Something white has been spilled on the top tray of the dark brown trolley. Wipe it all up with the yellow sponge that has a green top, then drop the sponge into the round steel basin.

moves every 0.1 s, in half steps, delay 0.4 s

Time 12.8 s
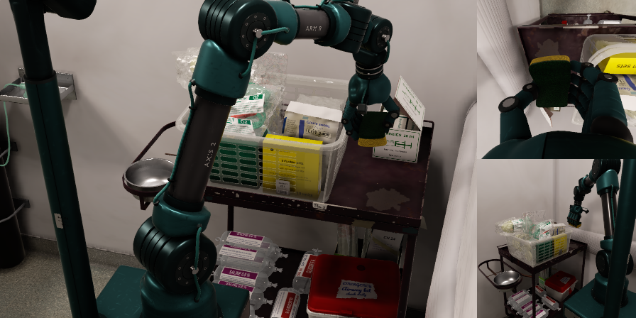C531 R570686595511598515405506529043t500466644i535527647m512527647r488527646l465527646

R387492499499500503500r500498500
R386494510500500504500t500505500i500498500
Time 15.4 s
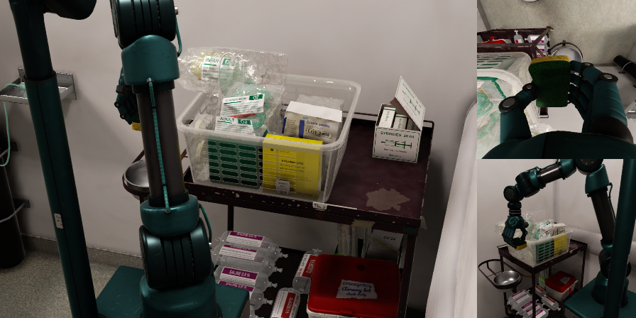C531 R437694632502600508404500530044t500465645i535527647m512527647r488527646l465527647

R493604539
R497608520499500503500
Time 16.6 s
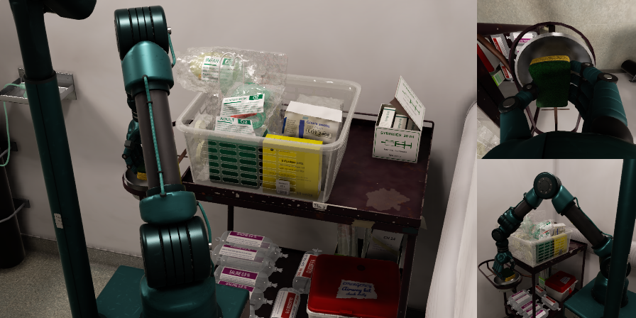C531 R433745652501600503404500529044t500465645i535527647m512527647r488528647l465527647

Rt500502499i500503500m500502500r500502500l500502500
Rt500494500i500512500m500511500r500511500l500511500
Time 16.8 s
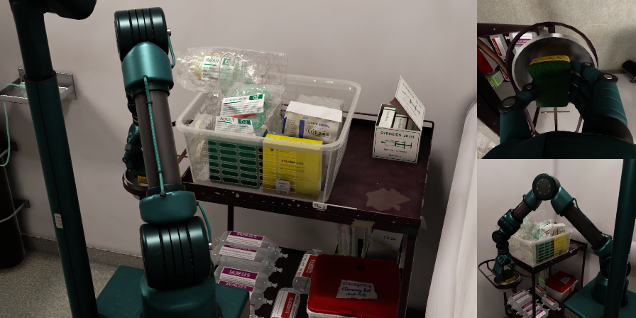C531 R433747652501600503404500529044t500465645i535527647m512527647r488528647l465527647

Rt500489500i500517500m500516500r500516500l500516500
Rt500489500i500515500m500515500r500514500l500515500
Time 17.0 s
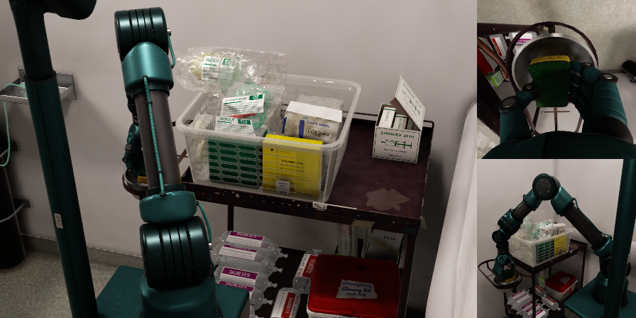C531 R433747652501600504404500529044t500465645i535527647m512527647r488528647l465527647

Rt500490500r500509500
Rt500495500i500503500m500504500r500504500l500504500
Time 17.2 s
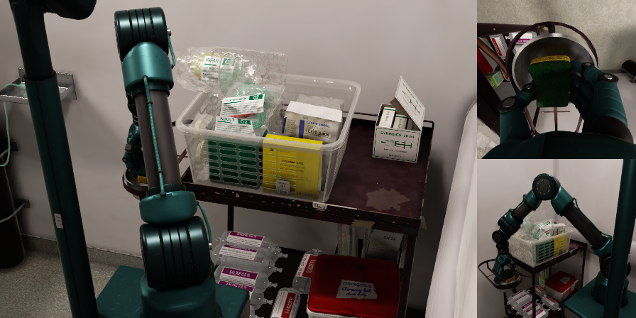C531 R433747652501600504404500529047t500464644i535529647m512529647r488530647l465529647

Rt500498500r500501500
R500498500m500499500
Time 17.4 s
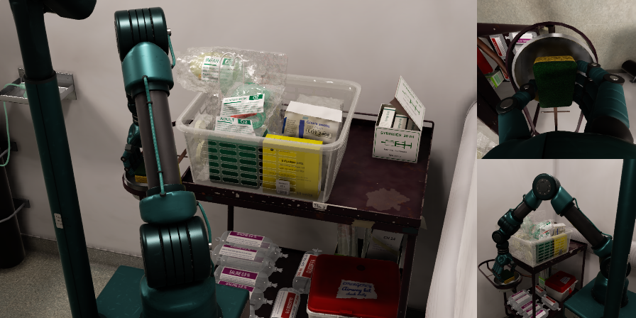C531 R433747652501600504404500529063t500458645i535540647m512540647r488540647l465539647

R497478499
R497454499
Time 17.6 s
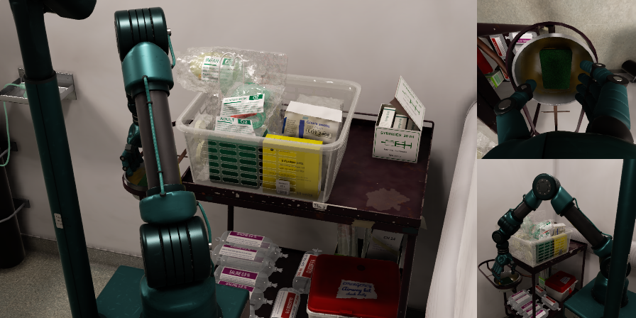C531 R433747652501600504404500529074t500453645i535545647m512545647r488545647l465545647

R496426500
R497410497
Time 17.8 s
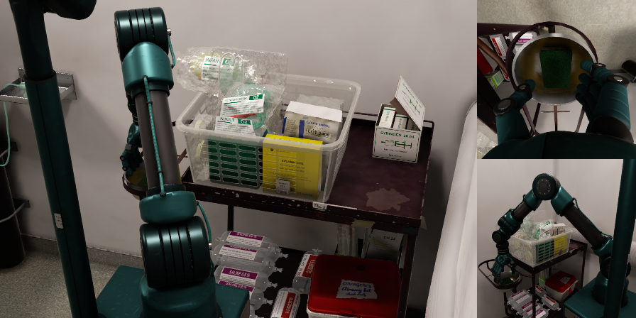C531 R433747652501600504404500529075t500453645i535545647m512546647r488545647l465545647

R495402498
R495408498
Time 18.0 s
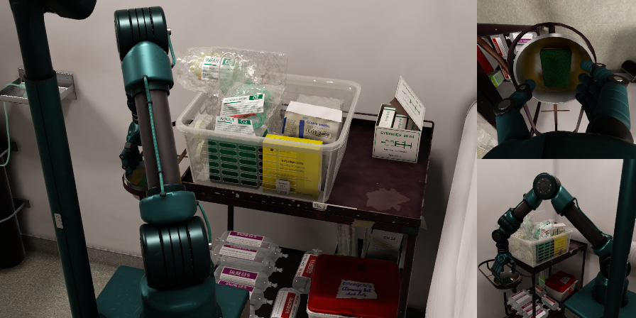C531 R432744652501600503404500529074t500453645i535545647m512545647r488545647l465545647

R495428498
R497450499
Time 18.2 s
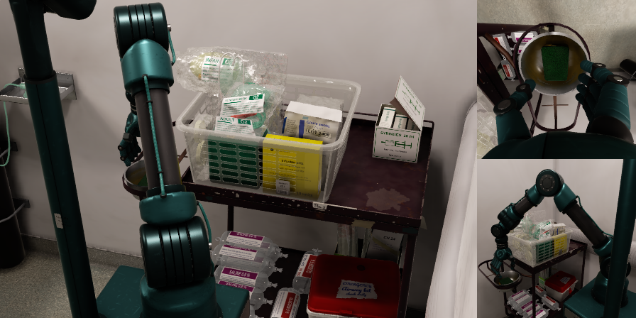C531 R432736652501600504404500529074t500453645i535545647m512545647r488545647l465545647

R500476500
hold
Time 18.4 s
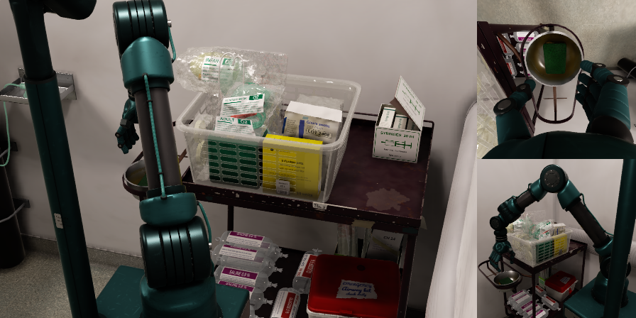C531 R431726652501600504404500529074t500453645i535545647m512545647r488545647l465545647

hold
hold
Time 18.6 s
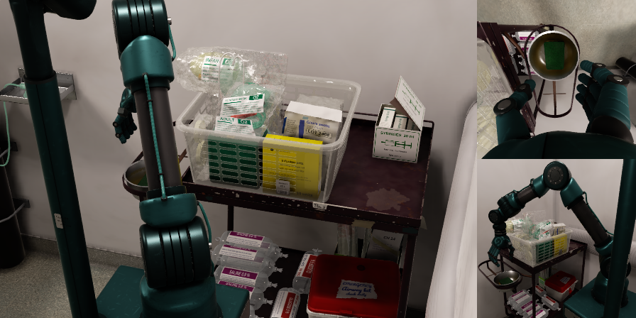C531 R431719651501600504404500529074t500453645i535545647m512545647r488545647l465545647

hold
hold
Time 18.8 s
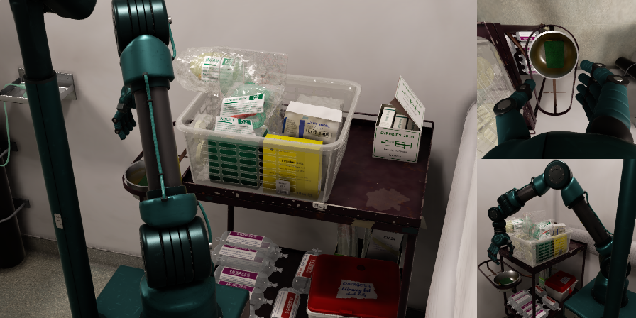C531 R431717651501600504404500529074t500453645i535545647m512545647r488545647l465545647

hold
hold
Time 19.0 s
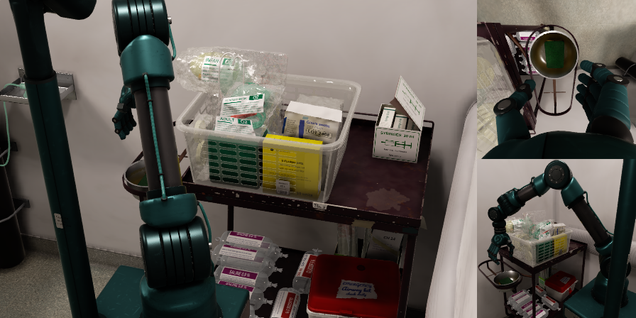C531 R431717651501600504404500529074t500453645i535545647m512545647r488545647l465545647

hold
hold
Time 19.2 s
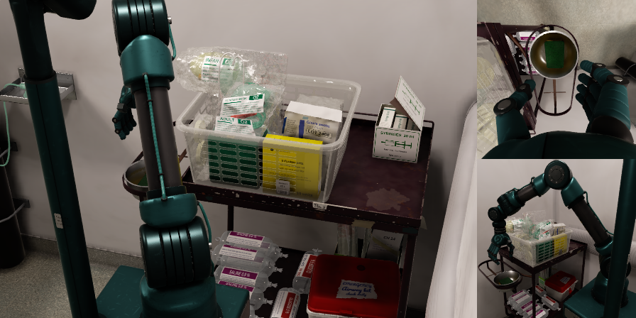C531 R431717651501600504404500529074t500453645i535545647m512545647r488545647l465545647

hold
hold
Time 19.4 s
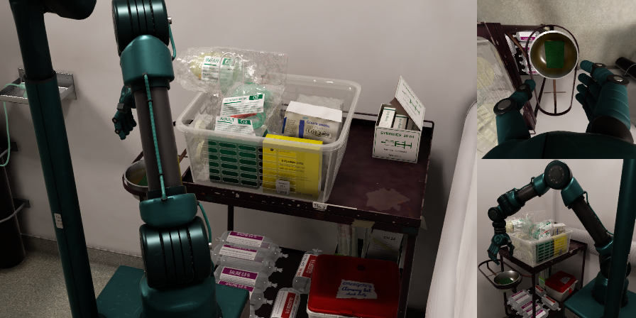C531 R431717651501600504404500529074t500453645i535545647m512545647r488545647l465545647

hold
hold
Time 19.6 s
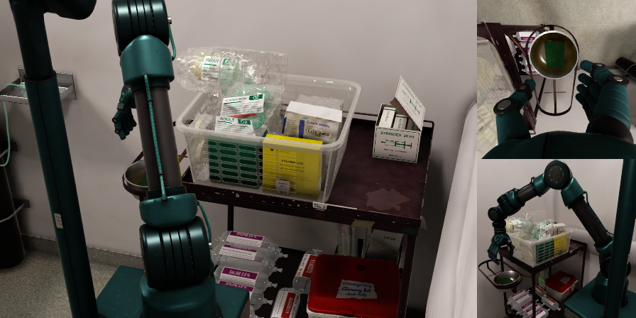C531 R431717651501600504404500529074t500453645i535545647m512545647r488545647l465545647

hold
hold
